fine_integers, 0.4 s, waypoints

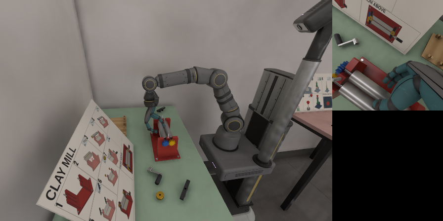R 462 22 107, -65 25 -72, 74 -2 -67, 36, tips 12 14 105, 18 62 105, 3 62 105. Base. Camera 567 614 536, -19 -85 -48, -98 19 5
46249,2238,10729,-18088,-16147,4448,3568,1240,1366,10477,1781,6187,10530,315,6201,10547,0,0,0

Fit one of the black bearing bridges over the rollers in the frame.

46766,2013,11275,-18096,-16147,4448,3273,1259,1628,10479,1778,6231,10541,318,6255,10529,3,7,0
